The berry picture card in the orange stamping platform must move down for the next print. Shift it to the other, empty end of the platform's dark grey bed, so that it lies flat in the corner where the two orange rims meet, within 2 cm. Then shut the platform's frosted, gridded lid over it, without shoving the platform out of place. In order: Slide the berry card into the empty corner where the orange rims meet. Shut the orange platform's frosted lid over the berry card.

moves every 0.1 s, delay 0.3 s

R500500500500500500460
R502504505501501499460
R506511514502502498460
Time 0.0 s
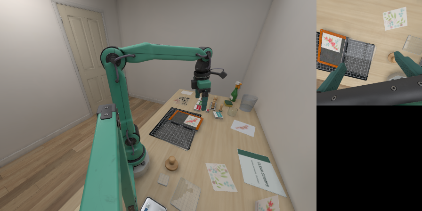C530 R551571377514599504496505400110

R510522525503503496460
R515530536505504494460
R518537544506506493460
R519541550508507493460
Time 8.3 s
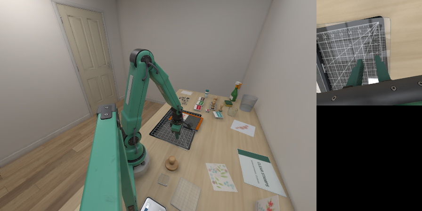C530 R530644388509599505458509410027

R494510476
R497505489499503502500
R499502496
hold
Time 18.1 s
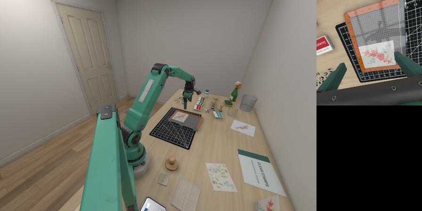C530 R559619459509599510448513415110

hold
hold
hold
hold
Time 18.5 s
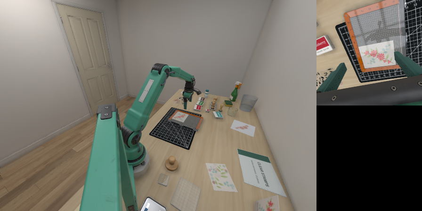C530 R559619459509599510448513415110

done
